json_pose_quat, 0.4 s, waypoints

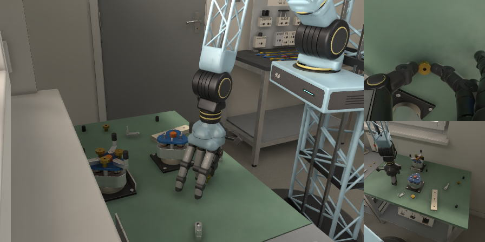R 522 222 32, 0 0 -100, 73 69 0, 19, tips 0 -22 175, 30 98 175, 0 21 178, -30 103 173. Base. Camera 792 1020 562, -21 -89 -40, -98 22 2
{"arm": {"position": [0.522, 0.222, 0.032], "rotation": [0.000, -0.397, -0.918, 0.001], "gripper": 0.019, "thumb": [0.000, -0.022, 0.175], "index": [0.030, 0.098, 0.175], "middle": [0.000, 0.021, 0.178], "ring": [-0.030, 0.103, 0.173]}, "base": [0.000, 0.000, 0.000]}

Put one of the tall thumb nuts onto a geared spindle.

{"arm": {"position": [0.525, 0.219, 0.045], "gripper": 0.005, "thumb": [0.000, -0.009, 0.171], "index": [0.030, 0.094, 0.176], "middle": [0.000, -0.001, 0.169], "ring": [-0.030, 0.095, 0.177]}}
